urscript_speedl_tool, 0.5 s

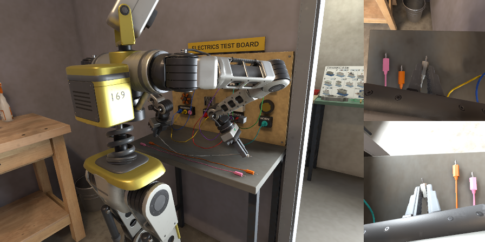R 239 417 850, 52 83 -22, -42 2 -91, 13. L -162 418 1140, -33 82 46, 80 -1 60, 13. Base. Camera 461, -2 29 96, 100 5 0

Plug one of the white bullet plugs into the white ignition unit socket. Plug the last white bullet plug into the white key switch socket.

speedl(in_tool([0.039, -0.070, -0.202, 0.46, -0.06, -0.56]), a=5) # right
rq_move(255) # right
speedl(in_tool([0.031, 0.088, -0.199, -0.45, -0.02, 0.57]), a=5) # left
rq_move(255) # left
set_base([0.000, 0.000, 0.000])
